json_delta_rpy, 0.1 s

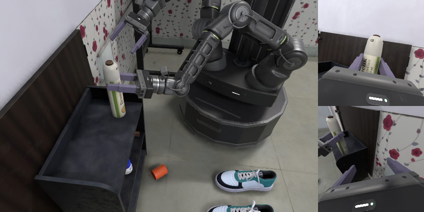R 415 -431 561, 86 -11 -50, 1 -97 23, 110. L 650 -268 577, 72 -64 27, -67 -75 0, 52. Camera 1013 201 1027, -57 -41 -71, -58 81 0

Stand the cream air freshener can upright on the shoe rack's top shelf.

{"left": {"grip": 0.73}}
